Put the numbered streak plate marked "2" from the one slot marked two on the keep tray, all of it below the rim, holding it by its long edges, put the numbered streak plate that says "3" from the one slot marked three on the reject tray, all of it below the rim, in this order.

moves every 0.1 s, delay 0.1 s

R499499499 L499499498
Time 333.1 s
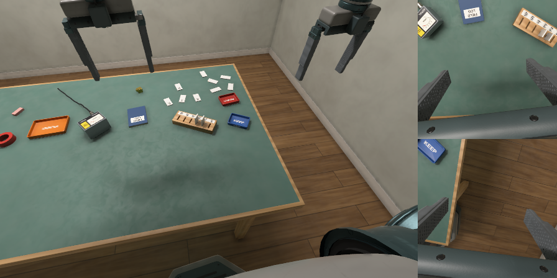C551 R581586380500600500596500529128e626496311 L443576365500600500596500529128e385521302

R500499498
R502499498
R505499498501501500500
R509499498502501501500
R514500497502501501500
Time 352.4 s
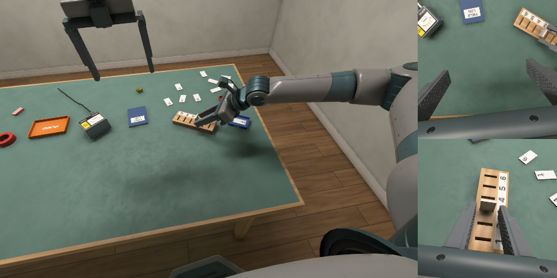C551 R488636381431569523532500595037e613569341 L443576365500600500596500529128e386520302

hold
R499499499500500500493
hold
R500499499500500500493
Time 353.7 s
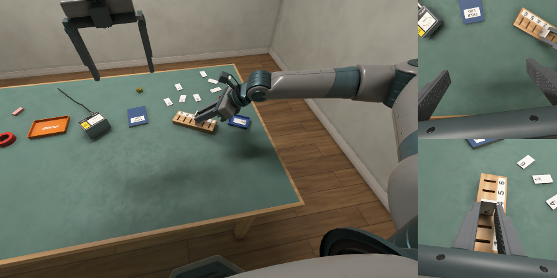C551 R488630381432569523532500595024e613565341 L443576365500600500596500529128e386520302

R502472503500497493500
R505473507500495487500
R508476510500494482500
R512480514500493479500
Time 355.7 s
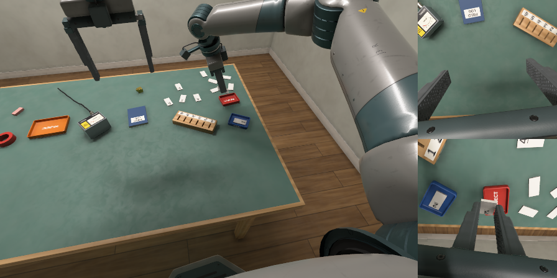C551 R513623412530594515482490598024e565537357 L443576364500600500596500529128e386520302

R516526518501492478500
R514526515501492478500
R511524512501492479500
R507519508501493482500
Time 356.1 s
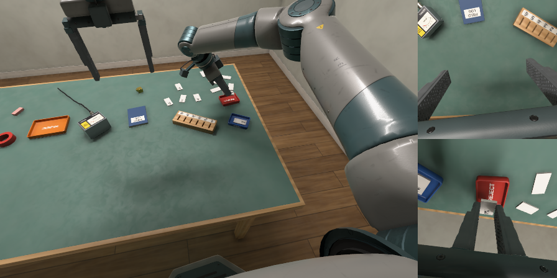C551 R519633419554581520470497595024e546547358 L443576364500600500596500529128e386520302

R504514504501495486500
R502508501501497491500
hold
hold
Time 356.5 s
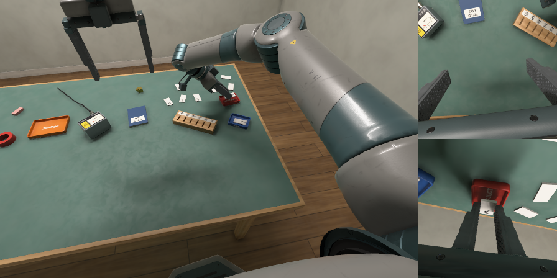C551 R520637420563574523465500594024e540552357 L443576364500600500596500529128e386520302

hold
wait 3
R501500499
hold
hold
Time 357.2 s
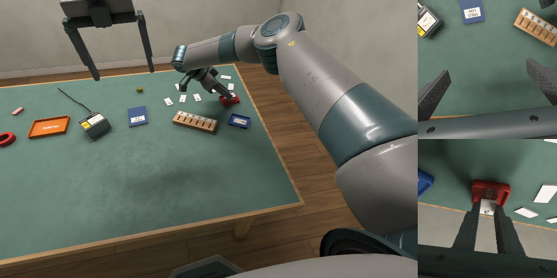C551 R520637420564573524465500594024e539552357 L443576364500600500596500529128e386520302

hold
R501501499
R502503499
R502506499501499500500
R502508499e494507500
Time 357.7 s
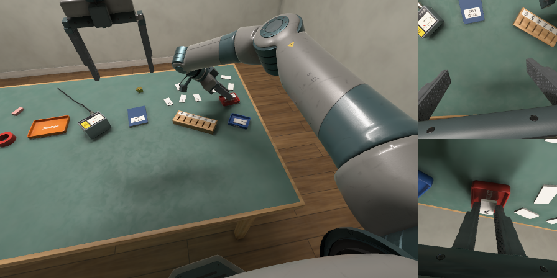C551 R520638420564573524465500594024e539553357 L443576364500600500596500529128e386520302

R501509499
R500508499500500500500
R500507499
R500504498
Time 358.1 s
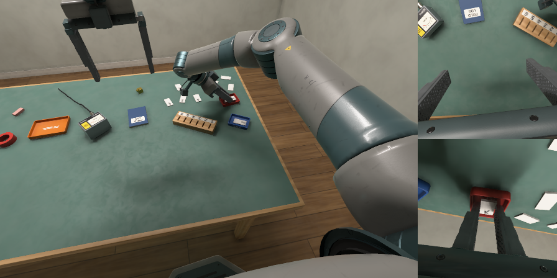C551 R520642421564573524464500593024e538555357 L443577364500600500596500529128e386520302

hold
R501500498
hold
hold
R500500499500500500510
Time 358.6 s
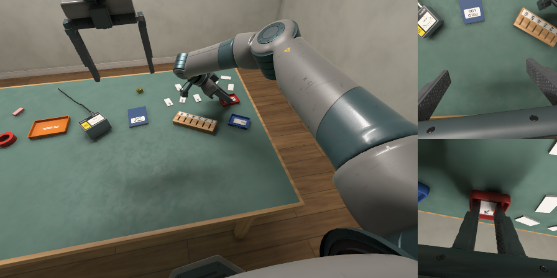C551 R520643420564573525464500593024e538556357 L443577364500600500596500529128e386520302

R500500499500500500504
R500497499
R501493499
R501484499
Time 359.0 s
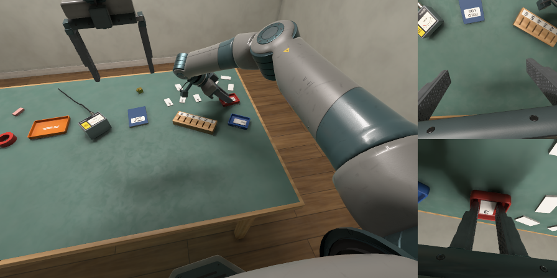C551 R520643420564573524464500593028e538556357 L443577364500600500596500529128e386520302

R500474499
R498466498
R494460496e498477499
R489456494e493475498
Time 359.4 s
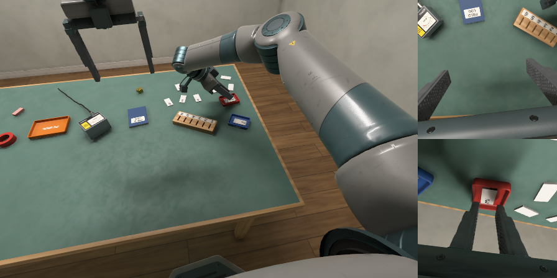C551 R520634420564573525464500593028e540549357 L443577364500600500596500529128e386520302

R483454493e489475496
R479455491e484479496
R478459491e482481495
R481466491
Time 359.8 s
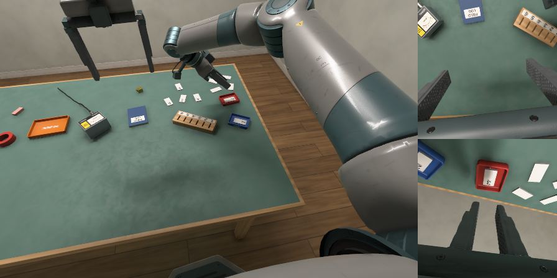C551 R515620418564573525464500593028e538540356 L443576364500600500596500529128e386520302

R487474493
R492483495
hold
hold
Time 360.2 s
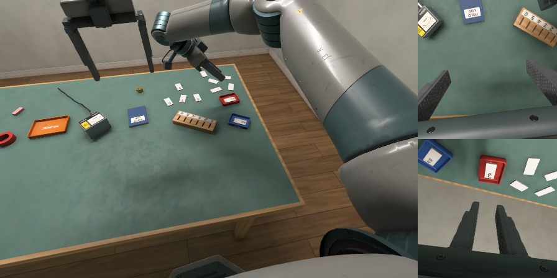C551 R509610416564573525464500593028e535535355 L443576364500600500596500529128e386520302

R501498499
hold
hold
hold
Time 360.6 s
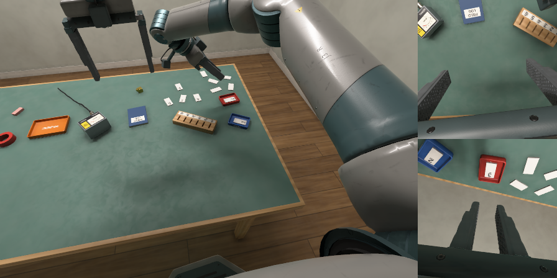C551 R509610416564573524464500593028e535535355 L443576364500600500596500529128e386520302

hold
hold
hold
hold
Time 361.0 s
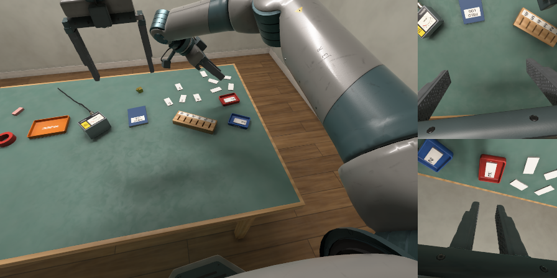C551 R509610416564573524464500593028e535535355 L443576364500600500596500529128e386520302

done
